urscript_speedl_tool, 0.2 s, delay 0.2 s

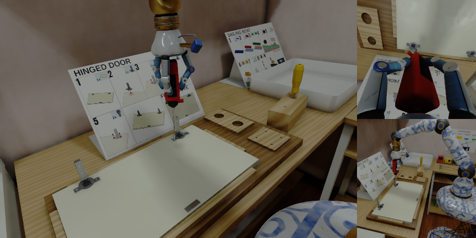R -33 202 560, -1 100 1, -96 -1 -29, 40, tips 0 -23 145, 20 14 146, -31 20 146. Base. Camera 416, -4 48 88, 100 9 0

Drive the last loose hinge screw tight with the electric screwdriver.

speedl(in_tool([-0.001, 0.009, 0.001, 0.00, 0.00, 0.00]), a=5)
rq_move(210)
set_thumb([0.000, 0.000, 0.000])
set_index([0.000, 0.000, 0.000])
set_middle([0.000, 0.000, 0.000])
set_base([0.000, 0.000, 0.00])
